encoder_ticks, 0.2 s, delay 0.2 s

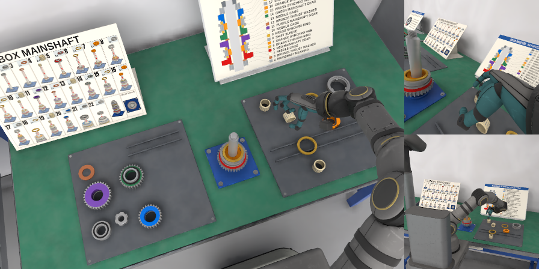R joints 58 45 29 86 40 56 -71, 517 -145 113, -6 50 -86, 94 31 12, 35, tips 12 8 95, 12 73 96, 5 36 62. Torso joints 508. Base. Camera 151 165 983, 41 -9 -91, -31 -95 -5
2706,2562,2375,3022,2499,2681,1243,35,12,8,95,12,73,96,5,36,62,508,0,0,2048

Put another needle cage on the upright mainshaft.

2708,2591,2396,2972,2439,2718,1085,39,12,4,97,12,75,98,5,37,62,508,0,0,2048
